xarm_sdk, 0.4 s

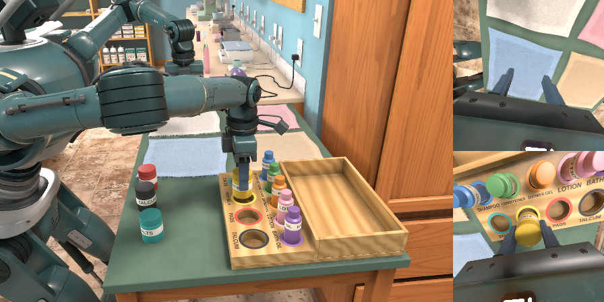R 498 -138 86, 0 0 -100, -1 -100 0, 45. L 379 229 154, 0 0 -100, 100 -1 0, 58. Base. Camera 396 -853 522, 8 89 -45, 99 -11 -2
right.set_servo_cartesian([498.4, -138.1, 85.5, -179.9, 0.3, -0.5])
right.set_gripper_position(346)
left.set_servo_cartesian([379.3, 228.6, 154.2, 179.8, 0.2, 89.6])
left.set_gripper_position(452)
base.move(0.0, 0.0, 0.0)

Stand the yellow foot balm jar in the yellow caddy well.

right.set_servo_cartesian([501.3, -137.8, 70.4, -179.9, 0.3, -0.5])
right.set_gripper_position(308)
base.move(-0.1, 0.2, 0.0)
